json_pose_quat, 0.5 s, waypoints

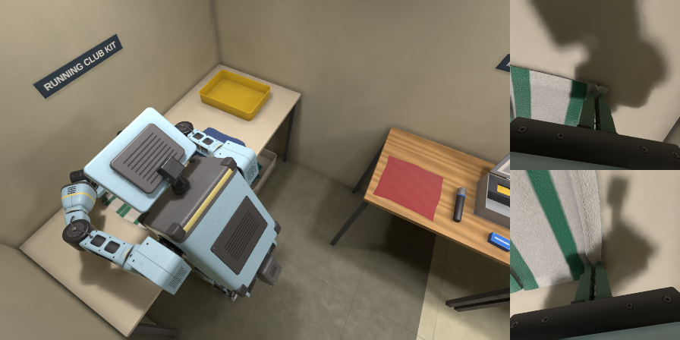R 655 -125 15, 1 0 -100, 100 0 1, 4. L 651 132 16, 0 1 -100, 100 0 0, 4. Base. Camera -334 267 1204, 28 -48 -83, -86 -50 0
{"right": {"position": [0.655, -0.125, 0.015], "rotation": [0.002, 0.707, 0.707, 0.001], "gripper": 0.004}, "left": {"position": [0.651, 0.132, 0.016], "rotation": [0.002, -0.708, -0.707, -0.002], "gripper": 0.004}, "base": [0.000, 0.000, 0.000]}

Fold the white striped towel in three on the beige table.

{"right": {"position": [0.643, -0.126, 0.056], "rotation": [0.007, 0.711, 0.704, 0.001]}, "left": {"position": [0.638, 0.132, 0.059], "rotation": [0.000, -0.708, -0.706, -0.014], "gripper": 0.003}}
